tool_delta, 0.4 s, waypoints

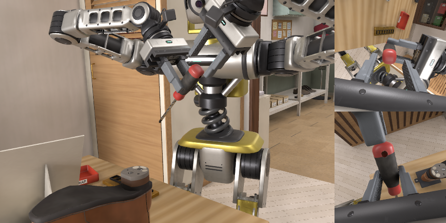R 37 102 737, 42 75 -51, -77 0 -64, 32. L 72 48 696, -46 71 54, -45 -71 54, 50. Base. Camera 470, -1 21 98, 100 4 0

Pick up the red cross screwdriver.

R500500500500500500468 L500499574 B500500500
